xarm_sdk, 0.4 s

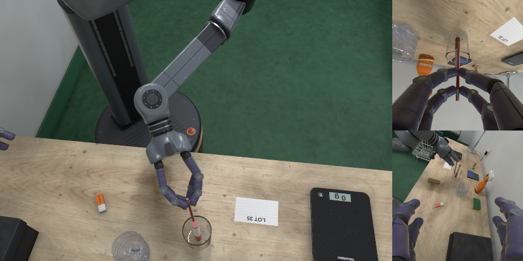R 446 -517 335, 61 45 -65, 76 -56 32, 151, tips 22 -87 176, 22 87 176, -22 87 176, -22 -87 176. L 736 -182 180, 78 -22 -59, 27 96 0, 0, tips 22 9 175, 22 -7 175, -22 -11 177, -22 12 177. Camera 1031 -302 981, -47 28 -84, 60 80 -7
right.set_servo_cartesian([445.6, -517.3, 335.0, 153.9, -43.5, 72.1])
right.set_gripper_position(850)
right.move_thumb(22.1, -87.4, 176.0)
right.move_index(22.1, 87.2, 176.1)
right.move_middle(-22.1, 87.2, 176.1)
right.move_ring(-22.1, -87.2, 176.1)
left.set_servo_cartesian([736.2, -181.7, 180.4, 179.8, 53.9, 164.2])
left.set_gripper_position(0)
left.move_thumb(22.1, 9.0, 175.3)
left.move_index(22.1, -7.2, 175.4)
left.move_middle(-22.1, -10.8, 176.9)
left.move_ring(-22.1, 11.7, 176.8)

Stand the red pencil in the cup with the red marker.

right.set_servo_cartesian([445.5, -517.4, 335.0, 153.9, -43.5, 72.2])
left.set_servo_cartesian([737.1, -181.8, 148.2, 179.9, 53.9, 164.2])
left.move_thumb(22.1, 7.5, 174.8)
left.move_index(22.1, -3.8, 173.9)
left.move_middle(-22.1, -3.8, 174.4)
left.move_ring(-22.1, 4.9, 174.4)
